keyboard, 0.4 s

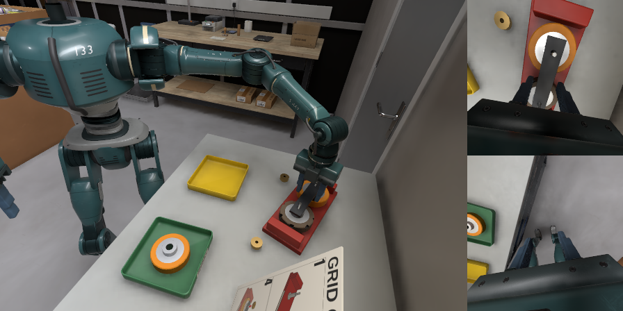R -436 377 283, -1 100 0, -97 -1 -25, 51. L 238 494 474, 0 100 1, 79 1 -61, 46. Base. Camera 583, 3 61 79, 100 -4 0

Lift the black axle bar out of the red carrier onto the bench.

L> f8
